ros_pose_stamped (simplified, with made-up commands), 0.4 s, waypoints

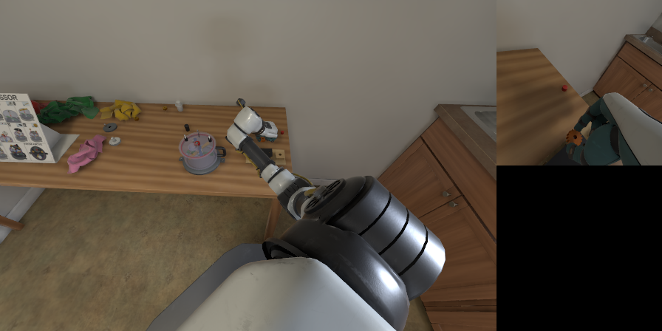R 445 -521 91, 23 -7 -97, -30 -95 0, 9, tips 16 29 124, 16 63 126, 6 44 66, -10 41 59, -22 40 54. Base. Head -43 53. Camera 44 -55 691, 44 -41 -80, -68 -73 0
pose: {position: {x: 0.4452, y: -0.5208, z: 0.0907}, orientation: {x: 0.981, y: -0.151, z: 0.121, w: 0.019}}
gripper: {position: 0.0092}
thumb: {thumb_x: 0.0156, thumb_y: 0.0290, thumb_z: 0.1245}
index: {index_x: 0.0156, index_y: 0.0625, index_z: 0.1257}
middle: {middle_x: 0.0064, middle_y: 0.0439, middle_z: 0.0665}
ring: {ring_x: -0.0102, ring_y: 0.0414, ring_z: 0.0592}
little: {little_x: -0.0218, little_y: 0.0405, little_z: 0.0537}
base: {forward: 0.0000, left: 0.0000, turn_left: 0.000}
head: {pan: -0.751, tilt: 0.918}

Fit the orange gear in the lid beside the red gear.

pose: {position: {x: 0.5317, y: -0.4013, z: 0.1469}, orientation: {x: 0.988, y: -0.095, z: 0.121, w: 0.009}}
gripper: {position: 0.0000}
thumb: {thumb_x: 0.0156, thumb_y: 0.0344, thumb_z: 0.1233}
index: {index_x: 0.0163, index_y: 0.0569, index_z: 0.1243}
middle: {middle_x: 0.0063, middle_y: 0.0439, middle_z: 0.0667}
ring: {ring_x: -0.0103, ring_y: 0.0416, ring_z: 0.0587}
little: {little_x: -0.0211, little_y: 0.0407, little_z: 0.0536}
base: {forward: 0.0001, left: -0.0001, turn_left: 0.000}
head: {pan: -0.749, tilt: 0.919}
